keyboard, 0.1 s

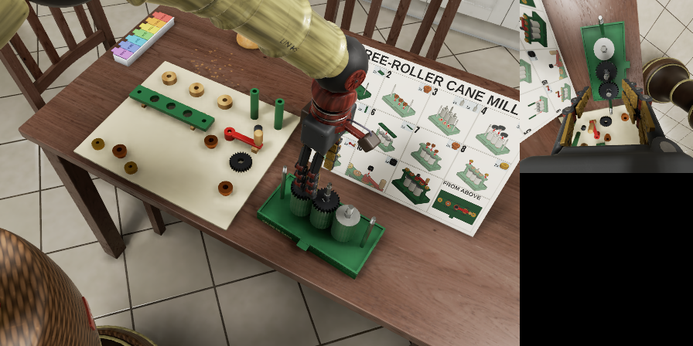R 124 724 507, 1 100 0, -64 0 -77, 66. Camera 898, 1 82 57, 100 -1 0

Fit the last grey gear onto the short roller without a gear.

> a14 r4 w13 q4 z4
